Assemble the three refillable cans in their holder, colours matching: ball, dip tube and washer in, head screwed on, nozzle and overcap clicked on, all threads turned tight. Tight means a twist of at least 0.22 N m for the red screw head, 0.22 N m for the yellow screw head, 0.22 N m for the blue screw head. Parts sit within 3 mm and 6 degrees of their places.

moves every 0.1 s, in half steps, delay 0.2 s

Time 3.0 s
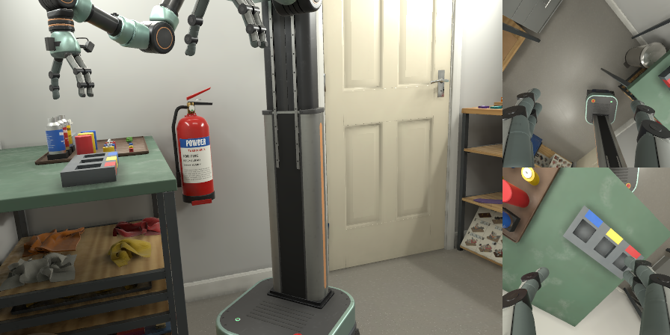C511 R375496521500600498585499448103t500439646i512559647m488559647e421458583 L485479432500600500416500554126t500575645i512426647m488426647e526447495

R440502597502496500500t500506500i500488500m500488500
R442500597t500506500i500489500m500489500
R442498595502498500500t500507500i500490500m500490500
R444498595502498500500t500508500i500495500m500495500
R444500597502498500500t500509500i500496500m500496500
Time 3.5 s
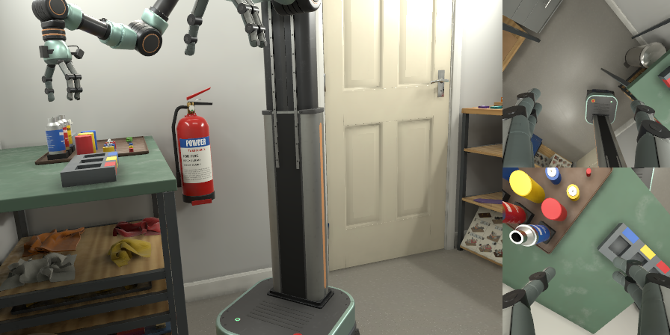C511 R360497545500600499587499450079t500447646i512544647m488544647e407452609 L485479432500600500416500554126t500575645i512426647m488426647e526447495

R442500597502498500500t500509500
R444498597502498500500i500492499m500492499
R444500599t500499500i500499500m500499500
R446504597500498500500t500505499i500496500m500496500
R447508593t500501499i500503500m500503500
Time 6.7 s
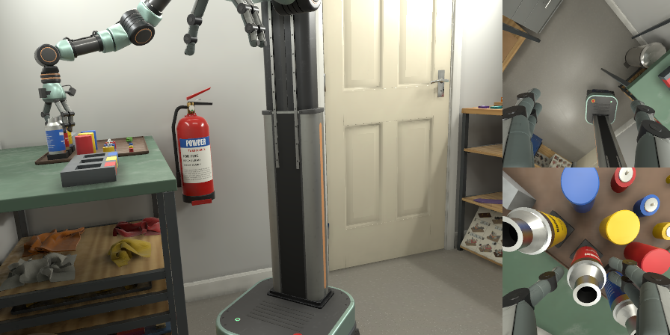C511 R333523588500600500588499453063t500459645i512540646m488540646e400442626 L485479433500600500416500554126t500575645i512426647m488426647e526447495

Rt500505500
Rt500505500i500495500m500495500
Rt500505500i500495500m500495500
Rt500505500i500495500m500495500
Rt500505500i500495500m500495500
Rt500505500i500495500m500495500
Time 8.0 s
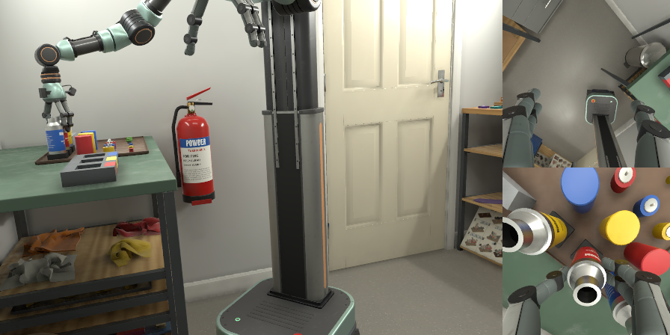C511 R333523588501600500588499453042t500470645i512529647m488530647e400442627 L485479432500600500416500554126t500575645i512426647m488426647e526447495

R520416494506494500500
R537406487514488497500
R562422477516488495500
R581446465511490491500
R586470445505494492500
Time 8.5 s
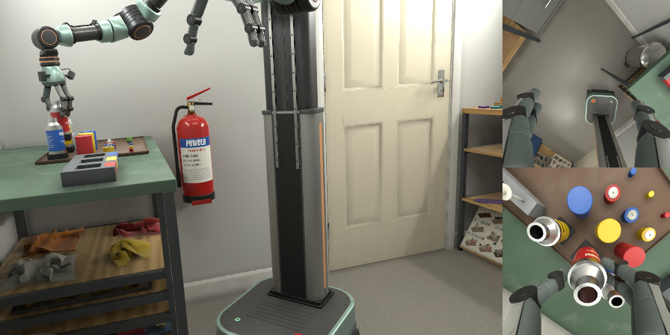C511 R341504586502600508591502459041t500470645i512528647m488530647e397434635 L485479433500600500416500554126t500575645i512426647m488426647e526447495

R578486425500496496500
R567496410496498498500
R558500405494502500500
R554500401492502503500
R550500404494502502500
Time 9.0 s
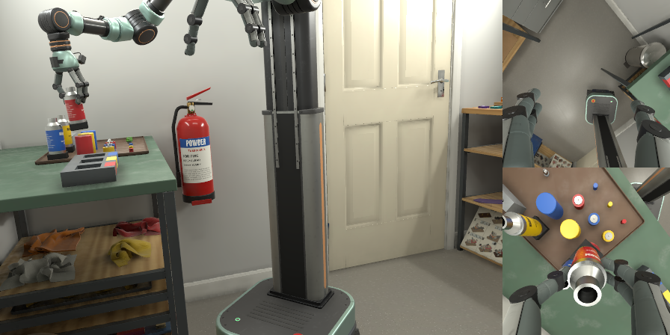C511 R360501565505600508592499461041t500470645i512528647m488530647e404446625 L485479433500600500416500554126t500575645i512426647m488426647e526447495

R550502402494504502500
R550502404494504502500
R550502404494504502500
R550500400
R550500400496504502500
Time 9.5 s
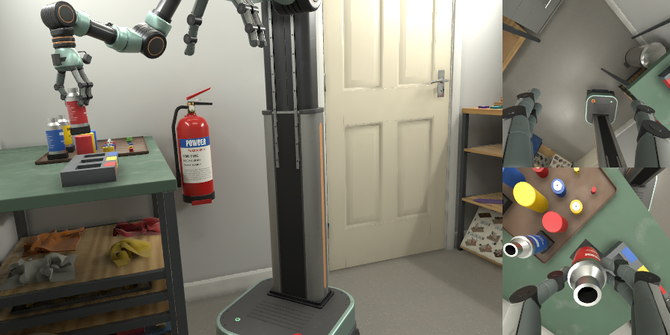C511 R371502541503600503591499459041t500470645i512528647m488530647e416458601 L485479432500600500416500554126t500575645i512426647m488426647e526447495

R550500402
R550500404498502500500
R550498404498504500500
R548500406
R550502404498502502500
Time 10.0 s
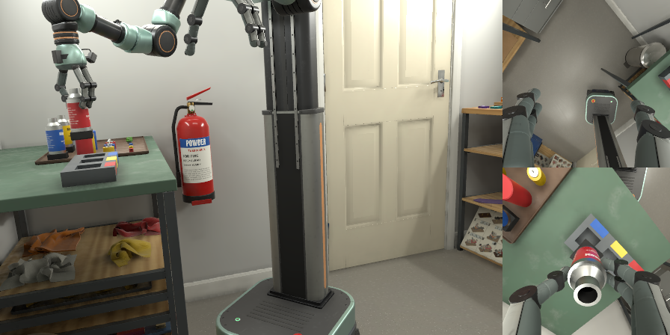C511 R384503513502600501590498456041t500470645i512528647m488530647e429458575 L485479432500600500416500554126t500575645i512426647m488426647e526447496

R550504404498502502500
R549510408
R540524426498502500500
R528536450498504502500
R514534475
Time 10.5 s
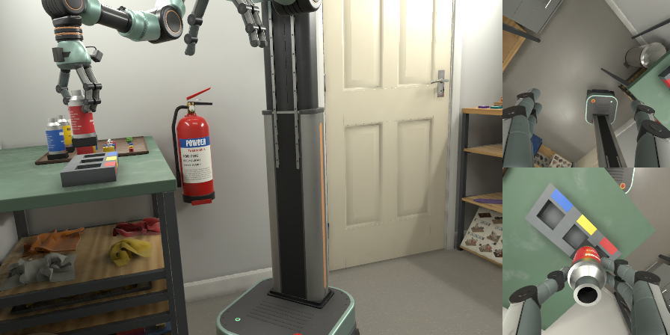C511 R397505487501600500589499454041t500470645i512528647m488530647e435448555 L485479432500600500416500554126t500575645i512426647m488426647e526447496

R506526496
R500512506
R500502506
hold
hold
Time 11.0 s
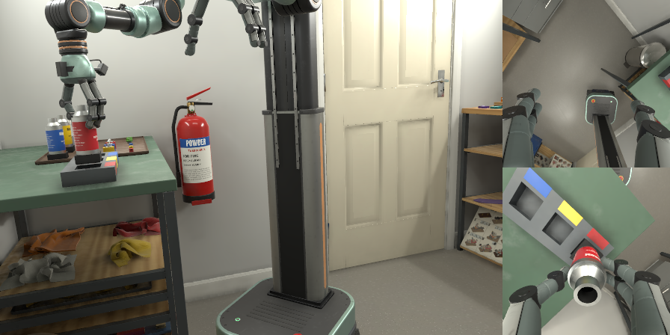C511 R399513482500600500588500453041t500470645i512528647m488530647e436445553 L485479432500600500416500554126t500575645i512426647m488426647e526448496

hold
hold
R500498504
R498498504
hold
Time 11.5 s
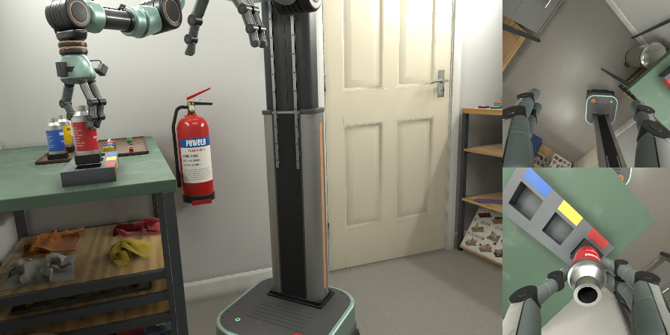C511 R399513482500600500588500453041t500470645i512528647m488530647e436445553 L485480432500600500416500554126t500575645i512426647m488426647e526447496

hold
hold
R500502504
R498510504498502500500
R498518504
R500520504
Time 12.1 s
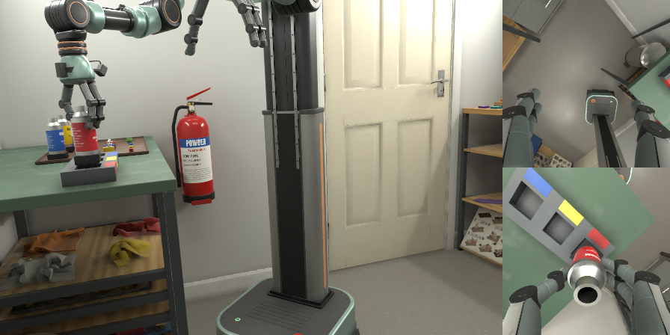C511 R399514482500600500588499452041t500470645i512528646m488530647e435445553 L485479432500600500416500554126t500575645i512426647m488426647e526447496

R500518502
R502516502
R502508504
R502500504
hold
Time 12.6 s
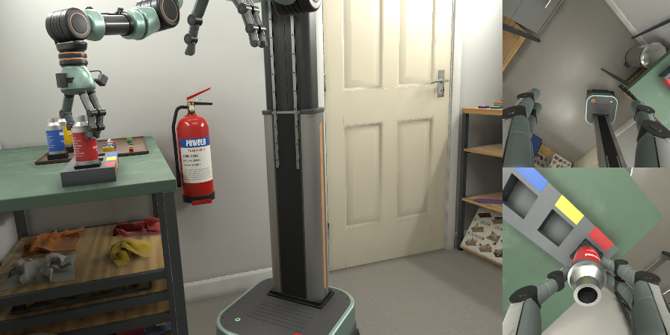C511 R398520482501600499588499452041t500470645i512528647m488530647e434444552 L485479432500600500416500554126t500575645i512426647m488426647e526447496

hold
Rt500508498i500494499m500494499
Rt500501500i500499500m500499500
R502494502t500498500i500501500m500501500
R502490504t500497500i500503500m500503500
R500480504t500497500i500504500m500504500
R500468504t500493500i500508500m500507500
R502448504t500492500i500509500m500508500
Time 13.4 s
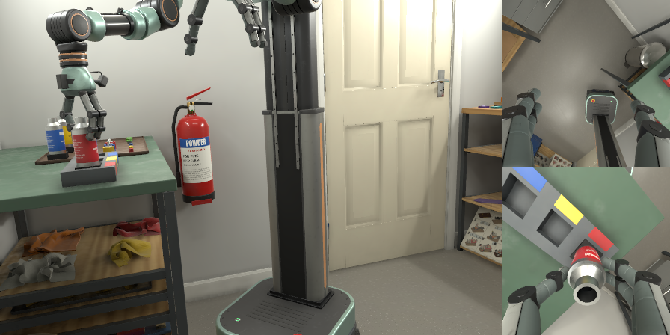C511 R398519482500600499588499452047t500467646i512531647m488532647e434445553 L485480432500600500416500554126t500575645i512426647m488426647e526447496

R501436508
R488432525
R474440550500498498500m500501500
R458458574
R445478593500500498500
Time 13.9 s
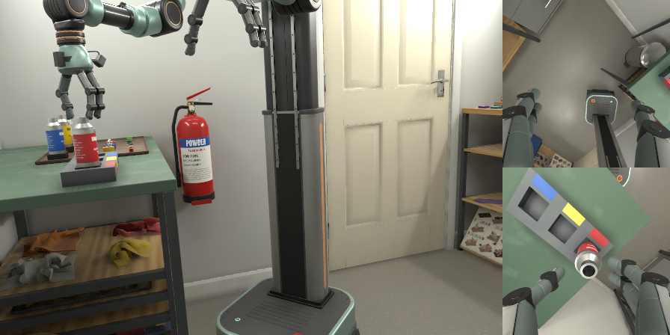C511 R397504485500600499588499452063t500459646i512540647m488540647e435449557 L485480432500600500416500554126t500575645i512426647m488426647e526447496

R444490597
R444494597
R444496597502500500500
R446498595
R446498595502498500500
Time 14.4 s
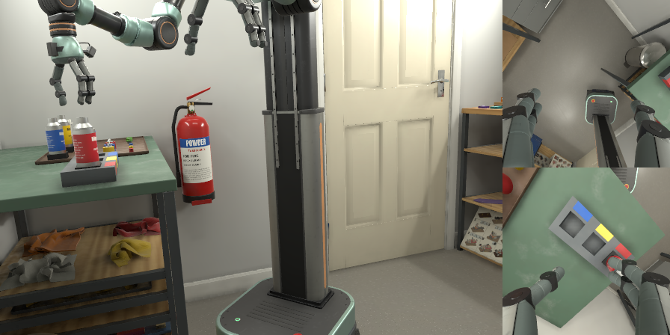C511 R381500512501600498588498452064t500459646i512540647m488540647e425457577 L485479432500600500416500554126t500575645i512426647m488426647e526447496

R448498597
R444496599
R444496599500500502500
R448496597
R448498597500498500500
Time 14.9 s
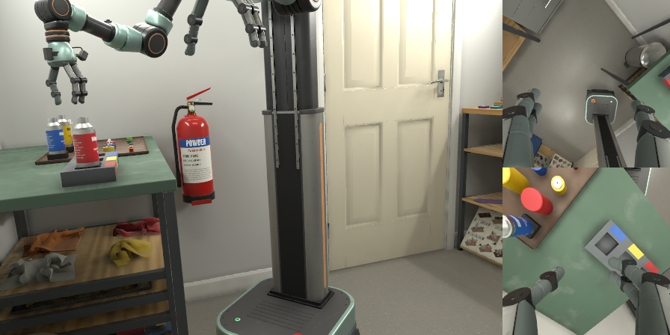C511 R365499538501600499589499453064t500459646i512540647m488540647e412455602 L485479432500600500416500554126t500575645i512426647m488426647e526447495

R448496595
R448496595502500500500
R448496595502500500500
R448494597
R448494599
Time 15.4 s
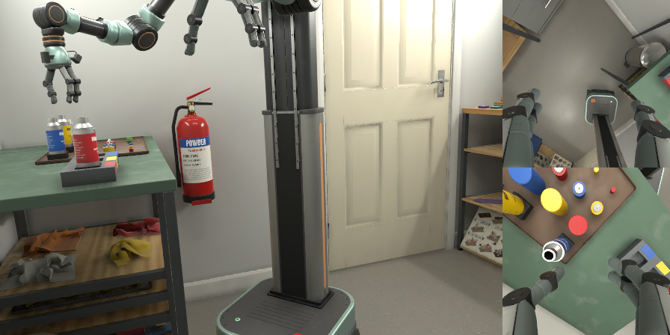C511 R351499564501600500589499454064t500459646i512540647m488540647e400442626 L485479433500600500416500554126t500575645i512426647m488426647e526447495

R450496598
R450496600502500500500
R452496596
R450498598500502500500
R456506594
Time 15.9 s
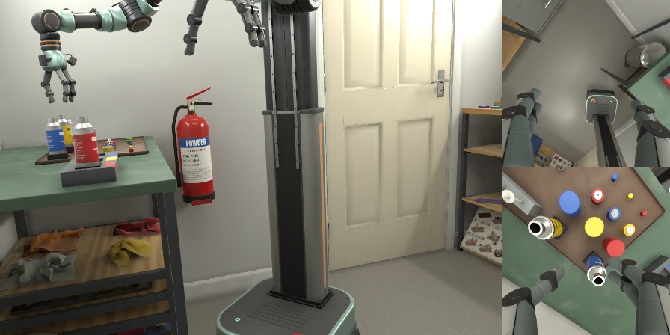C511 R336499591502600501589499454064t500459646i512540647m488540647e394424642 L485479433500600500416500554126t500575645i512426647m488426647e526447495

R464520579498502502500
R477534560
R490534531
R501526508500500502500
R504512500
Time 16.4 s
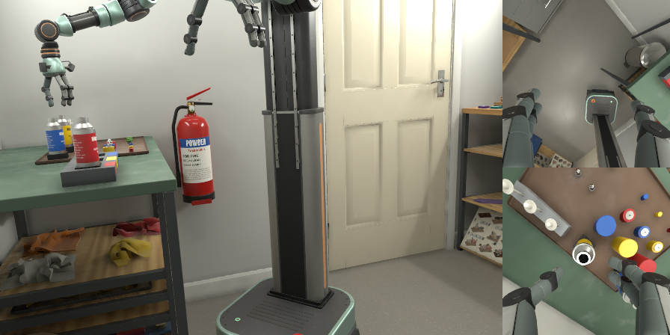C511 R327505609501600499588498453064t500459646i512540647m488540647e394421644 L485479433500600500416500554126t500575645i512426647m488426647e526447495

hold
hold
hold
hold
hold
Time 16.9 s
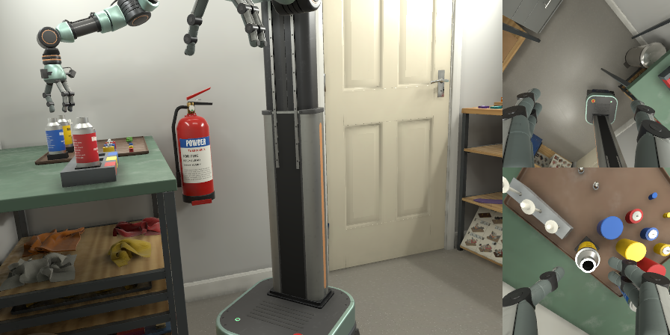C511 R327507609501600499588499453064t500459646i512540647m488540647e394423643 L485479432500600500416500554126t500575645i512426647m488426647e526447495

R506496500
hold
hold
hold
R504516502
R504538502
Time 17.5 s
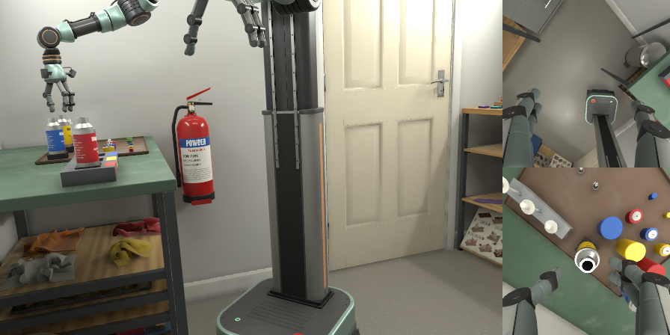C511 R327507609501600500588499453064t500459646i512540647m488540647e394423643 L485479432500600500416500554126t500575645i512426647m488426647e526447495

R504554500
R504560498
R506552498
R506534500
R504514502
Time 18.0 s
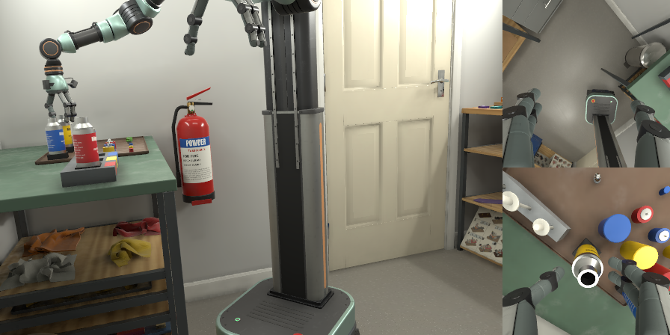C511 R327520609501600499588499453064t500459646i512540647m488540647e397434635 L485479432500600500416500554126t500575645i512426647m488426647e526447495

hold
hold
hold
Rt500504500i500496500m500496500
Rt500505500i500495500m500495500
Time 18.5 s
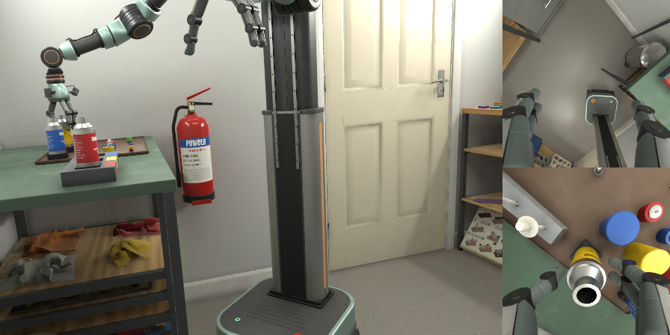C511 R327523609501600499588499453064t500459646i512540647m488540647e397435634 L485479433500600500416500554126t500575645i512426647m488426647e526447495

Rt500505500i500495500
Rt500505500i500495500m500495500
Rt500505500i500495500m500494500
Rt500505500i500495500
Rt500505500i500495500m500494500
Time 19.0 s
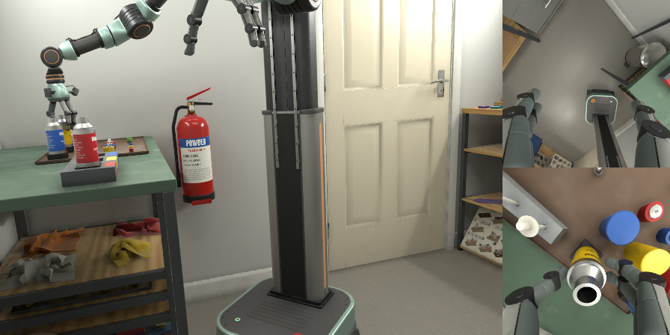C511 R327523609501600500588499453050t500466646i512533647m488534647e397435634 L485479432500600500416500554126t500575645i512426647m488426647e526447495

Rt500506500i500494500m500494500
Rt500500499i500494500m500499500
Rt500502499i500499499m500497499
Rt500508498i500496499m500493498
Rt500515496i500492497m500489497
R502492500t500518495i500489497m500487497
R502468500i500489497
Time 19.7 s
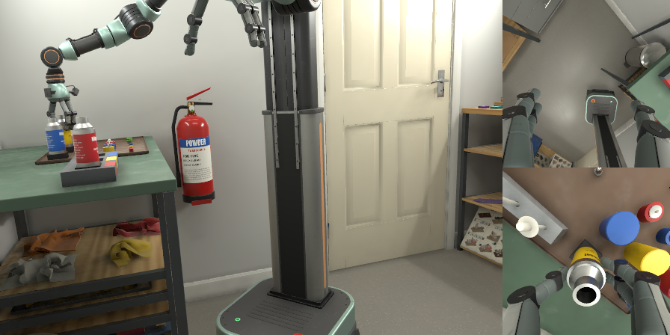C511 R327523609501600500588499453043t500469645i512528647m488530647e397435634 L485479432500600500416500554126t500575645i512426647m488426647e526447495

R504442498
R517424483502498500500
R531418463504496498500
R548430446504494496500
R561446433504494496500
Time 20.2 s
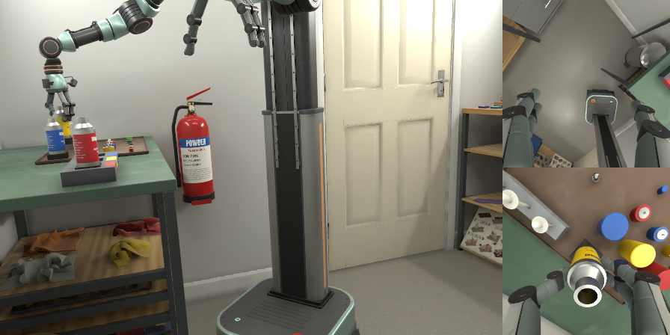C511 R329511606501600501589500454041t500470645i512528646m488530647e395426642 L485479433500600500416500554126t500575645i512426647m488426647e526447495

R568464428503494494500
R574478428502494494500
R574488428500494496500
R574494422500496498500
R566496418498498500500
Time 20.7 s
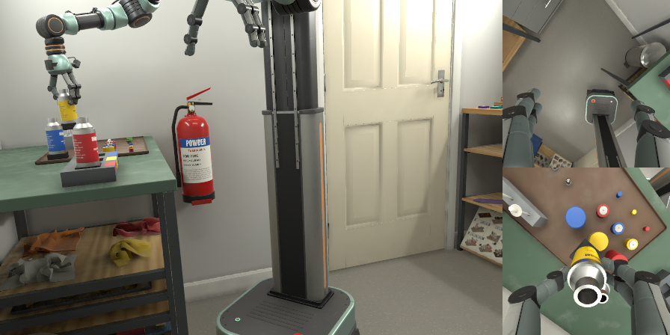C511 R346501587505600504591497459041t500470645i512528646m488530647e396428642 L485479432500600500416500554126t500575645i512426647m488426647e526447495

R559498413498500502500
R555500411498502502500
R553500407496502502500
R553500407496502502500
R553500407496502502500
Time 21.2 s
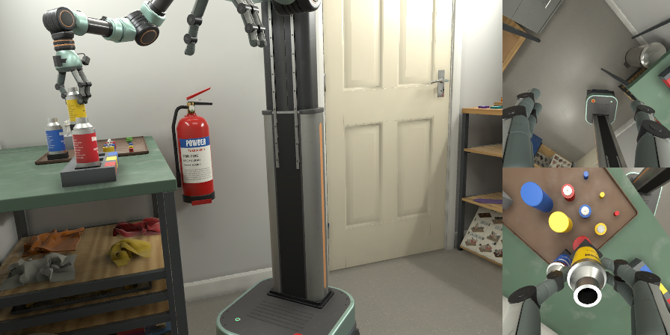C511 R362501564504600503592498460041t500470645i512528646m488530647e405447626 L485479432500600500416500554126t500575645i512426647m488426647e526447495

R553500407498504502500
R551500408498504502500
R550502406498504502500
R550502406
R549502410498504500500
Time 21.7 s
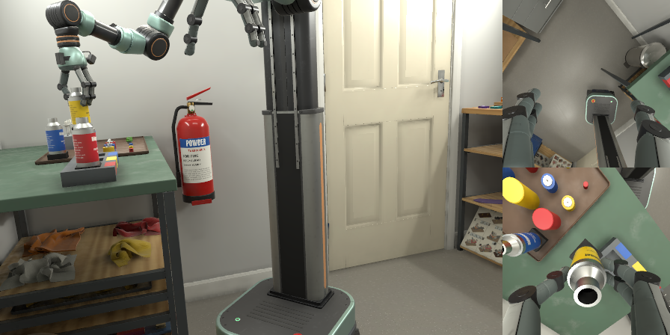C511 R375502538502600500590498457041t500470645i512528646m488530647e419460600 L485479432500600500416500554126t500575645i512426647m488426647e526447495

R551502408
R551506410498504502500
R547512416
R538526431500502502500
R528536452500502500500
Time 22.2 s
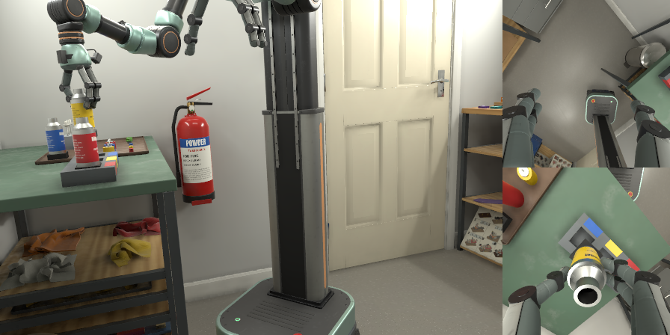C511 R388504512501600499589499454041t500470645i512528646m488530647e432459576 L485479432500600500416500554126t500575645i512426647m488426647e526447496

R516536477498502500500
R504526496
R500516504
R500502504
hold
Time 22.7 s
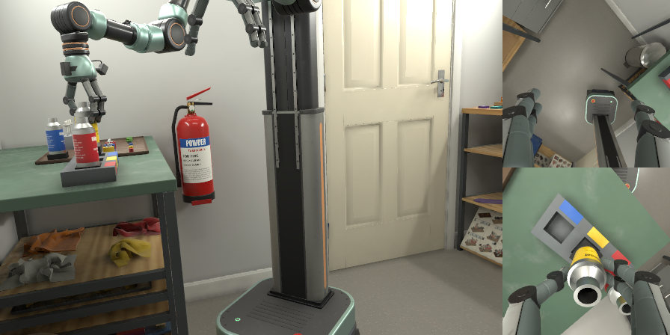C511 R392513503501600499588499453041t500470645i512528646m488530647e435458570 L485479432500600500416500554126t500575645i512426647m488426647e526447496

hold
hold
hold
hold
R498498502
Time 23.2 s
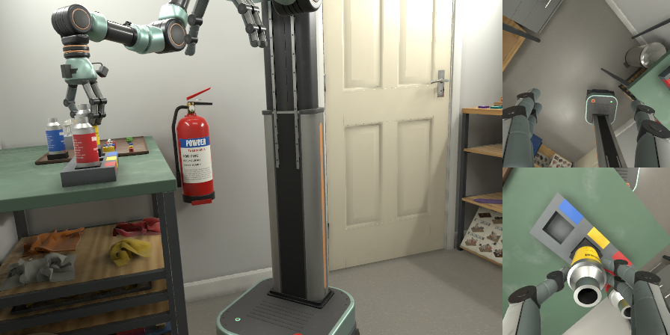C511 R392513503501600499588499453041t500470645i512528646m488530647e435458571 L485480432500600500416500554126t500575645i512426647m488426647e526447496

hold
hold
hold
R502504504
R504512506496500500500
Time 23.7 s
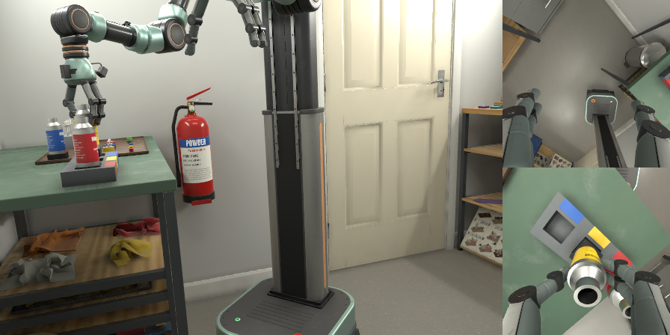C511 R392513503501600499588499453041t500470645i512528646m488530647e435458570 L485479432500600500416500554126t500575645i512426647m488426647e526447496

R504520506
R502522504
R500520502
R500516502
R502508502
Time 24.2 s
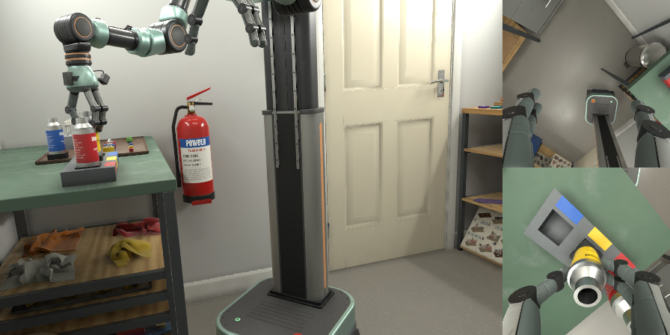C511 R392518503501600497588498453041t500470645i512528646m488530647e435459572 L485479432500600500416500554126t500575645i512426647m488426647e526447496

hold
R502498502
hold
Rt500512497i500492498m500490497
Rt500504499i500497499m500496499
R500496502t500499500i500501500m500501500
R502494502t500498500i500502500m500502500
R502490502t500497500i500503500m500503500
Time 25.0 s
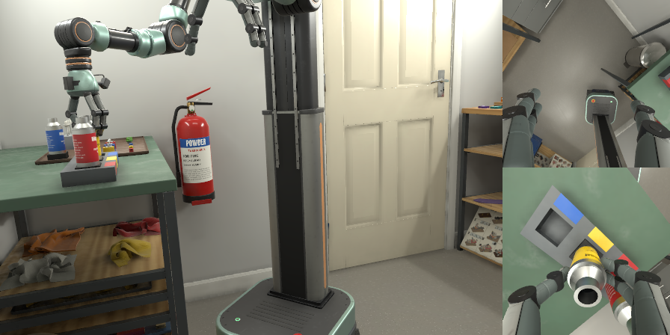C511 R392520503501600497588498453044t500468645i512529646m488531647e435459572 L485479432500600500416500554126t500575645i512426647m488426647e526447496

R502474502t500496500i500504500m500504500
R500454504t500493500i500508500m500506500
R500436504
R502426502
R502436502t500499500
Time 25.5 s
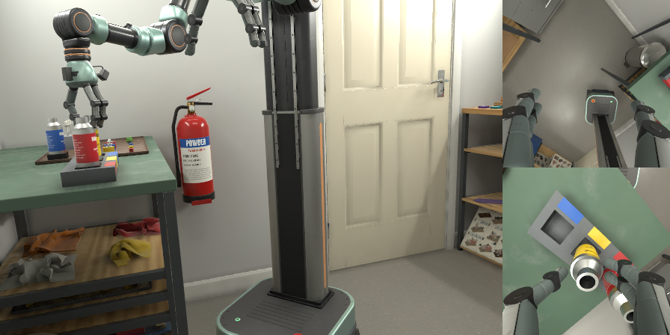C511 R392509503500600497588498453058t500461645i512537646m488537647e435459572 L485479432500600500416500554126t500575645i512426647m488426647e526447496

R502458502
R500478502
R500492500
hold
hold
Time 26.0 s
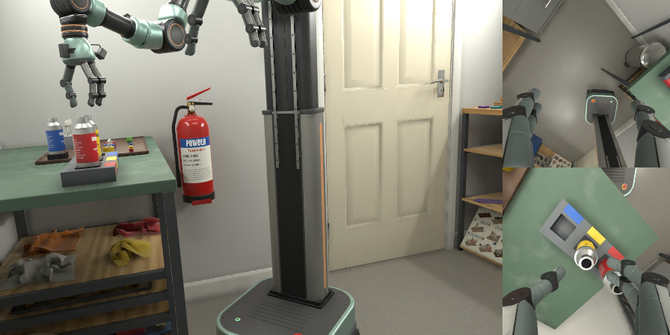C511 R392501503501600497588498453060t500461645i512538646m488538647e435458571 L485479432500600500416500554126t500575645i512426647m488426647e526447496

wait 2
B497497500
B490490500
B479479500
B469469500
B462462499
